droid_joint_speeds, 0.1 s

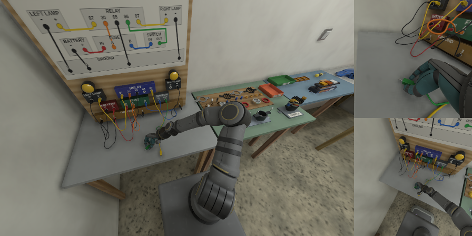R joints 43 54 60 122 9 8 -38, 409 216 12, -31 43 -85, 81 58 0, 9, tips 14 24 104, 13 55 105, 5 36 62. Torso joints 518. Base. Head -15 48. Camera 16 138 669, 65 -17 -74, -26 -97 0

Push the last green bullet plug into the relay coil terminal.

[0.12, 0.28, 0.01, -0.09, 0.00, 0.19, -0.07, 0.80, 0.000, 0.000, 0.000, 0.000, 0.000, 0.000, 0.000, 0.000, 0.000, 0.000, 0.000, 0.000, 0.00, 0.00, 0.00]
